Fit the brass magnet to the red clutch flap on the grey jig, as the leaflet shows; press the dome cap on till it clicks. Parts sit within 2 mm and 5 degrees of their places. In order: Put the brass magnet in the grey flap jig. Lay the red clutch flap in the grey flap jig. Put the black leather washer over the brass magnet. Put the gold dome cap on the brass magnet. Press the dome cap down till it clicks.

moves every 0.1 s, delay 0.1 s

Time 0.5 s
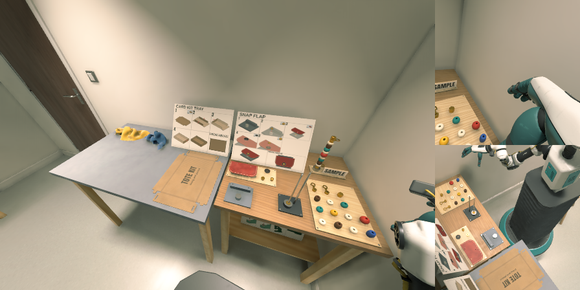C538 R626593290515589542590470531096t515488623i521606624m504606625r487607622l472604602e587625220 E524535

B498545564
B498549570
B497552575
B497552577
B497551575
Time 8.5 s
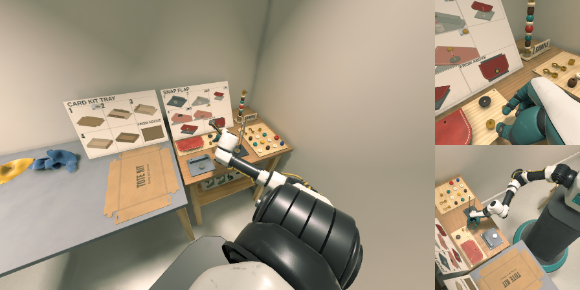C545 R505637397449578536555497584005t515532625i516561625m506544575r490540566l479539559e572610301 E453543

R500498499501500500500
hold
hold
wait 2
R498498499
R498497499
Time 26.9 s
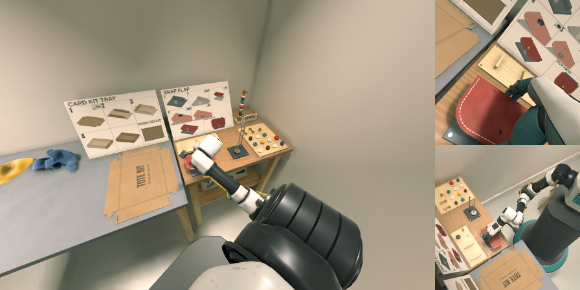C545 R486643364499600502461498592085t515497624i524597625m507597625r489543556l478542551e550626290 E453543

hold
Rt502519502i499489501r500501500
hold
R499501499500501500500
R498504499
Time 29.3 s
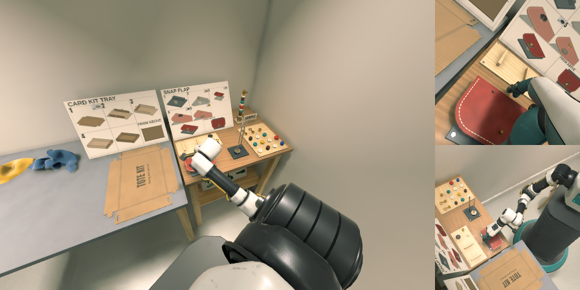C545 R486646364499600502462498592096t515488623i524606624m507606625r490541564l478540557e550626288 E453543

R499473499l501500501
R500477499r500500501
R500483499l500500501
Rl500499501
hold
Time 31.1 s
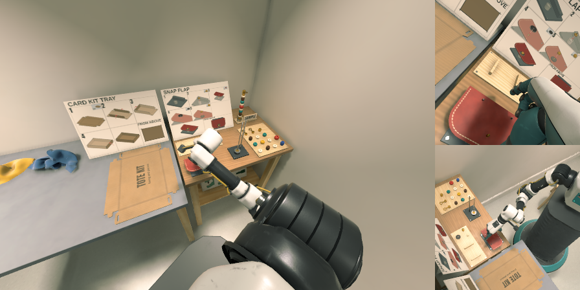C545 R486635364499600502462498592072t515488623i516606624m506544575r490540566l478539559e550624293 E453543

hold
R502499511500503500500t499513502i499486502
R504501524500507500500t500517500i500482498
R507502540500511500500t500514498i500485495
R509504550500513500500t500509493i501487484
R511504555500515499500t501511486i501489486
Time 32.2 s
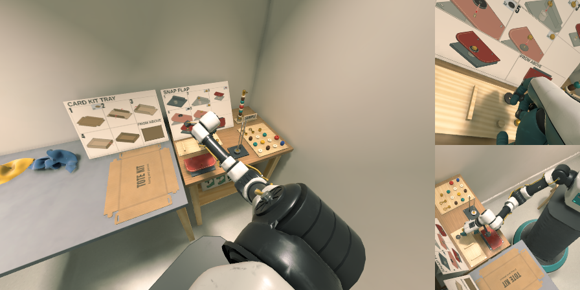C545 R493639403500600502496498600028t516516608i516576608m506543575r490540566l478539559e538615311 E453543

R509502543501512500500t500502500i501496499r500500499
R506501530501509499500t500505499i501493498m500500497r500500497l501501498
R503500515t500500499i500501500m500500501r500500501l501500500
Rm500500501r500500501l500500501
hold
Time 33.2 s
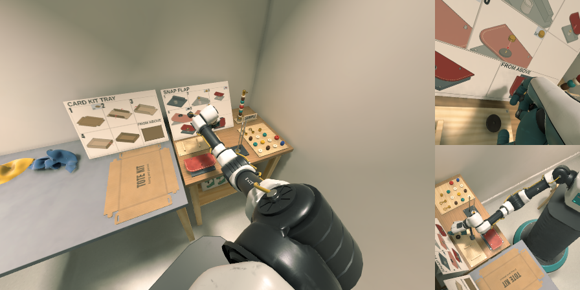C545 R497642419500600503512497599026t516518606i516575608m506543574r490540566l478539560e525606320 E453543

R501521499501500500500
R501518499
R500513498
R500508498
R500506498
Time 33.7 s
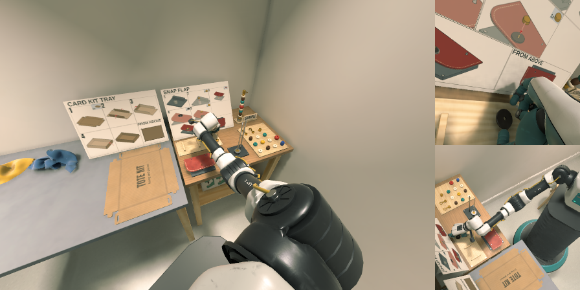C545 R497652419500600503512497599026t516518606i516575608m506543574r490540566l478539560e524608318 E453543

hold
R500500499
R500498499
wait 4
R500497498
hold
hold
hold
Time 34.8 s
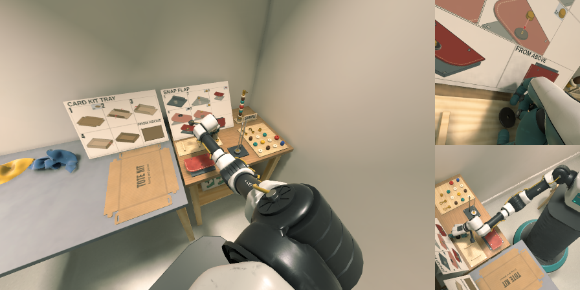C545 R497653419500600504512496599026t516518606i516575608m506543574r490540566l478539560e524608318 E453543

Rt501505500i501495500
hold
Ri501495500
Ri500495500
Rt500501500i500495500
Rt500503500i500495500
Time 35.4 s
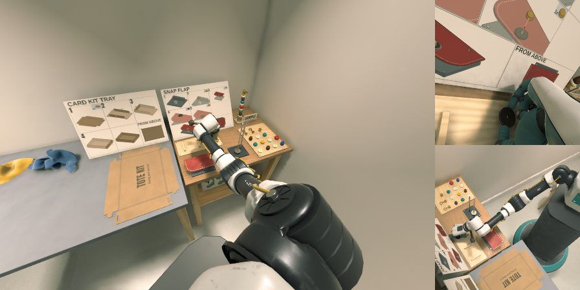C545 R497653419500600503512496599017t517523606i517568608m506543574r490540566l478539560e524608318 E453543

Rt500504500i500495500
Rt500500499i500499500
Rt500502499i500497499m500500499r500500499l501500499
Ri501496498m500500497r500500497l501500497
Rt501504499i501495498
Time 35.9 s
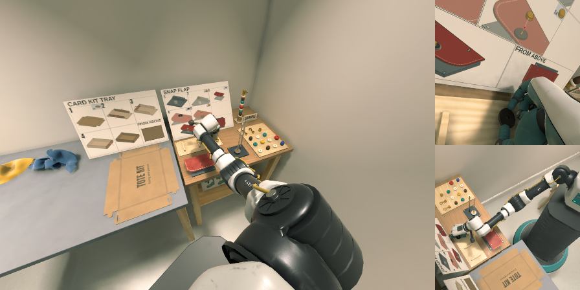C545 R497653419500600504512496599015t517525606i517566608m506543573r490540565l479539559e524608318 E453543

Rm500500497r500500497l501500497
Rm500500497r500500497
Rm501500497l500500498
R501496499t499503499m501500497r500500497l500500498
R501490499
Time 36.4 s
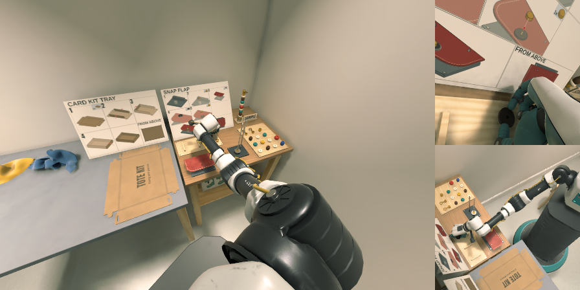C545 R497653419500600504512496599014t518526607i518566608m506543568r490540561l479539555e524608318 E453543

R500483497m500500497r500501498l500501498
R499476494
R498476483
R496481467500498501500m500501499r500501499l500501499
R494490452500496500500
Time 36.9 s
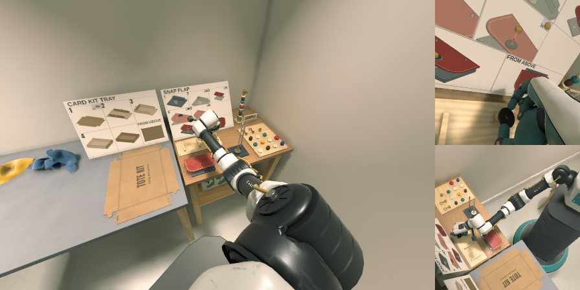C545 R496645415500600504512496599014t517526607i517566608m507544565r490541558l479540553e527609317 E453543

R492493444500494500500
R491495440500494500500
R491495440499495500500
R491495441499495500500
R491495441499495500500
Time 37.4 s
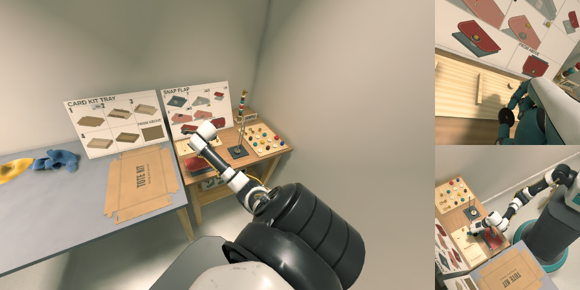C545 R493642389500600505503495600014t517526607i517566608m507544564r490542558l478541552e539620304 E453543

R491496441499494500500
R492497443499495500500
R493500451499496500500
R494506462
R496510477
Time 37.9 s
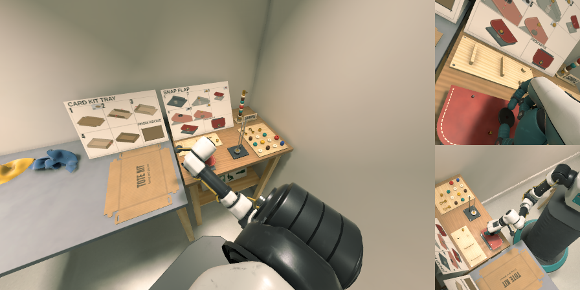C545 R489641363499600504495496600014t517526607i517566608m507544564r490542558l478541552e541629286 E453543

R498511489
R499507497
R499503499
hold
hold
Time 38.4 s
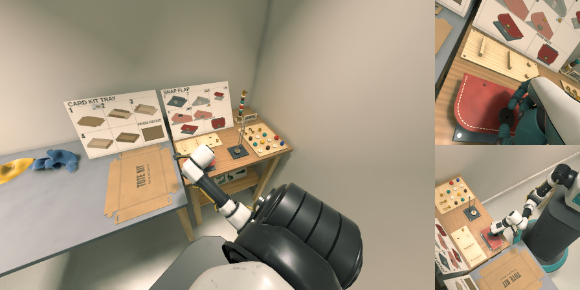C545 R489646359500600504495496600014t517526607i517566608m507544564r490542558l478541552e539631279 E453543

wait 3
R499499500
hold
hold
R500499499
hold
hold
R499501499
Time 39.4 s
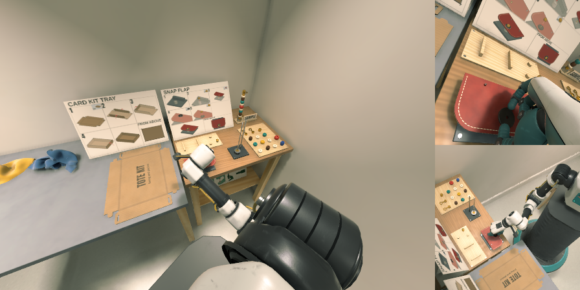C545 R488646359500600503495497600014t517526607i517566608m507544564r490542558l478541552e539631279 E453543

R499504499
R499506498
R500506499
hold
hold
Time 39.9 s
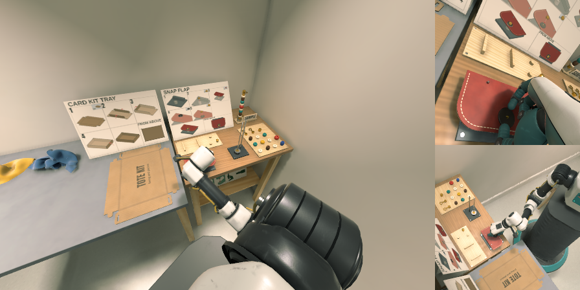C545 R488649359500600503495497600014t517526607i517566608m507544564r490542558l478541552e539631277 E453543

hold
Ri501496498
Rt500501500i500499500
Rt500499500i500501500
Rt500496501i500503500
Rt499494501i499505500
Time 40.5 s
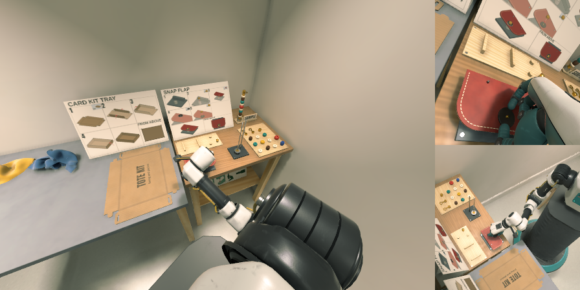C545 R488649359500600503495497600015t517526607i517566609m507544564r490542558l478541552e540631277 E453543

Rt499495499i499507499m500499504r500500503l500499503
Rt499497499i499504499m500499507r500499504
Rm500499507
R499498499m499500505r500500502l501498503
R499491499t500501500m499500503r500500502l501498503
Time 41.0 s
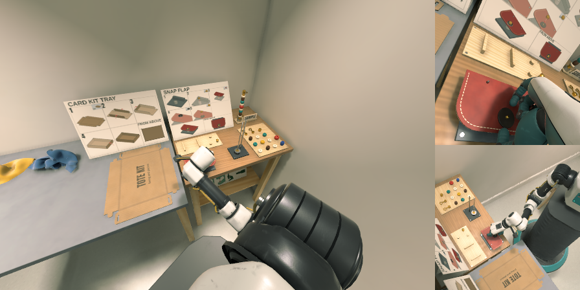C545 R488649359500600503495497600023t516520607i516573608m507543571r490541561l478540555e540631277 E453543

R500483501
R504476511501499500500r500500502l500500502
R509476524501498500500r500500502
R515484538m500500501
R519493546500498500500r500500502l500501501
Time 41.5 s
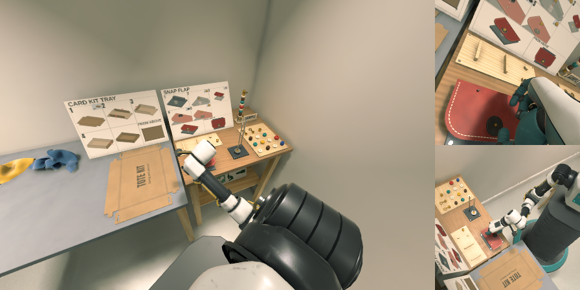C545 R490642364499600504494496600023t516520607i516573608m506543574r491541564l479538558e542629285 E453543

R521498551501497500500
R520498551501497500500
R520497551501497500500
R519497550501497501500
R520498550502497501500
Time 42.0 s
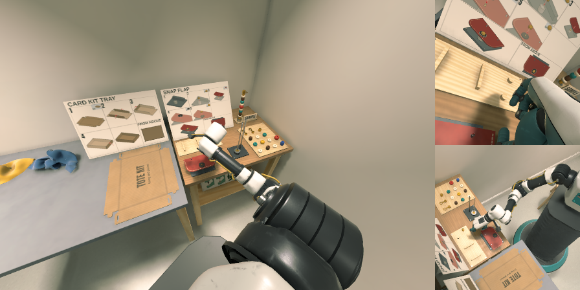C545 R499640388500600504489496599022t516521607i516573608m506543574r491541566l479539559e555616304 E453543

R519498548
R515498538502498500500
R510498526
R505499513
hold
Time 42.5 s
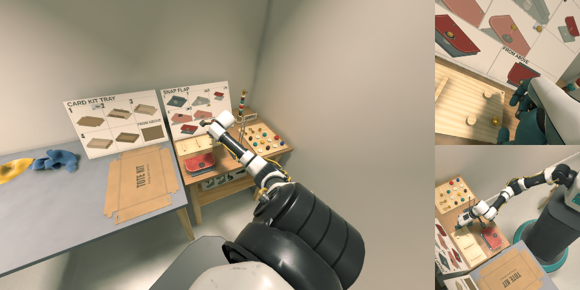C545 R507640408499600505486494599022t516521607i516573608m506543574r491541566l479539560e554608314 E453543

hold
hold
hold
hold
R500505498t501505500i501495500
R501513498
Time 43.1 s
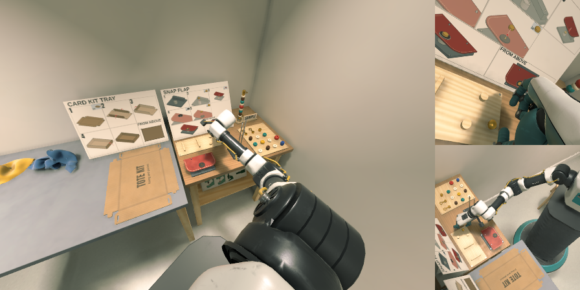C545 R508640410499600506486494599022t516521607i516573608m506543574r491541566l479539560e554608315 E453543

R501520498i501496500
R501521499500500499500t500499500i500499500
R500518499t500501499i500497499m500500498r500500498l500500498
R500513499t500498500i500499500m500501500r499500500l501500500
R500509498t500502499i500496499m500500499r500500499l500500499
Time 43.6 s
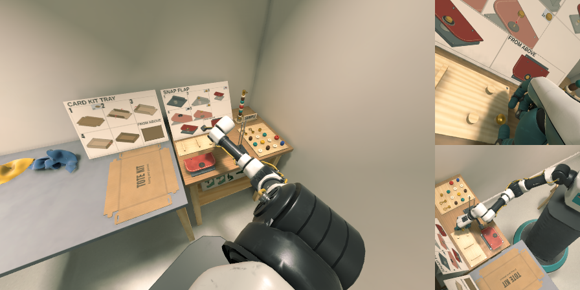C545 R508649410500600506486494599016t517525606i517568607m506543574r491541566l479539559e551611312 E453543

R500507498t500501500i500499500m500500501r500500501l500500501
Rt500504499i500497499m500500499r500500499l500500499
Rt500500501i500502501m500500501r500500501l500500501
R500498499
hold
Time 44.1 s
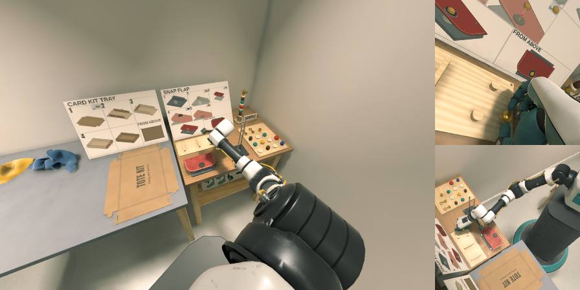C545 R508653410500600506486494599012t517527606i518566607m506543573r490541565l478539559e550612311 E453543

hold
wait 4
Rt500505500i500495500
hold
Ri500495500
Ri501495500
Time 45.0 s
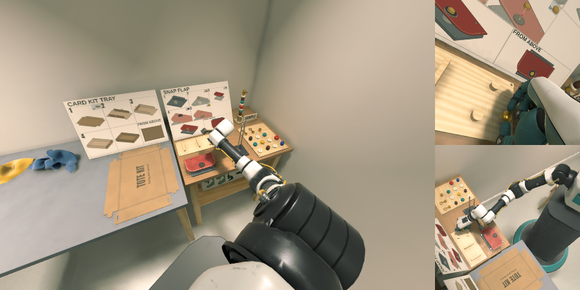C545 R508653410500600506486494599008t517530607i518564608m506543574r490541566l478539560e550612311 E453543

Rt501501500i501495500
Rt501502500i501494500
Rt500499499i500499499
Rt500501498i500498498m500501498r500500498l501500498
R500498498i500499498m500500497r500500497
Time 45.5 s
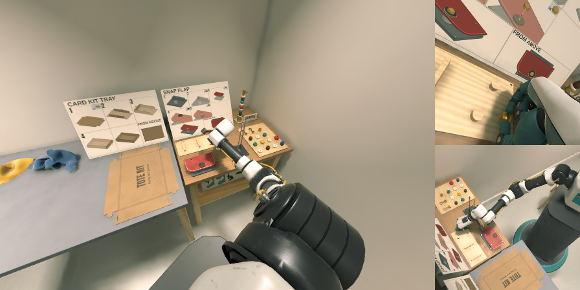C545 R508653410500600506486494599006t518530607i518559608m506543574r490541566l478539560e550612311 E453543

Rt500503499i500497499m500500497l501500497
Rm500500497r500500497
Rl500501498
R500495499m500500498
R500490499r500501499
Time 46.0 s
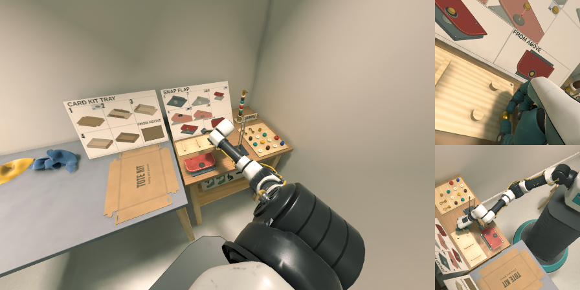C545 R508653410500600506486494599004t518532606i518559608m506544569r490541562l479540556e551612311 E453543

R500484499
R500478497
R496477488
R490481474
R485487461
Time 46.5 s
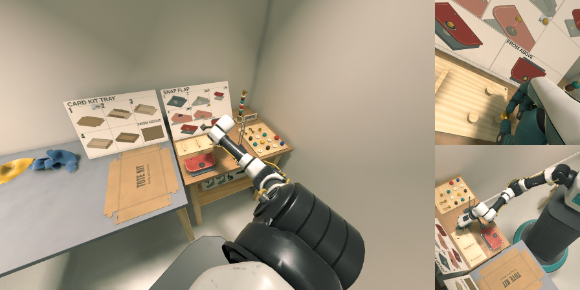C545 R507645407500600506486494599004t518532606i518559608m506543568r490541561l479540555e553610312 E453543

R481492452
R480494448
R479495447
R480495448
R479495448
